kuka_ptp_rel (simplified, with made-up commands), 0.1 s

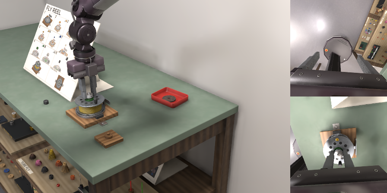R joints 20 71 -50 93 -62 -20 -93, 362 -414 85, -1 0 -100, 22 -98 0, 25. L joints -27 17 -24 135 12 -104 42, 272 142 191, 0 0 -100, 42 -91 0, 110. Torso joints 931. Base. Camera -707 -124 623, 81 -37 -45, -43 -90 -2

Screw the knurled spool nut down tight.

R: PTP_REL {A1 -0.73, A2 0.10, A3 0.70, A4 0.12, A5 0.24, A6 0.06, A7 4.70}
R: GRIP(9.1)
L: PTP_REL {A1 0.04, A2 0.02, A3 -0.05, A4 -0.01, A5 -0.01, A6 -0.02, A7 0.06}
